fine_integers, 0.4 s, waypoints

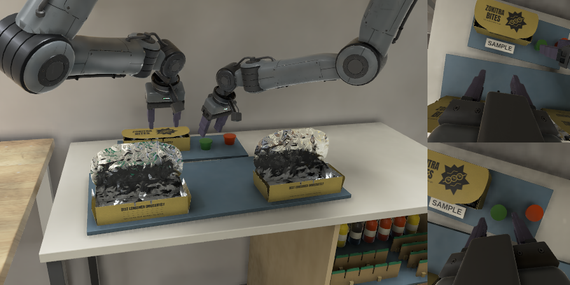R 487 41 944, 38 18 -91, 43 -90 0, 57. L 360 208 1028, 42 0 -91, 0 -100 0, 57. Base. Camera -616 340 1387, 88 -25 -39, -26 -96 2
48675,4061,94415,-29034,-6569,-6422,5709,36002,20812,102815,-30655,-36,-6795,5719,0,0,0

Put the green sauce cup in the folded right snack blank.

50734,5045,89117,-29035,-6572,-6417,5310,35998,20805,102809,-30658,-37,-6794,5719,-6,0,0
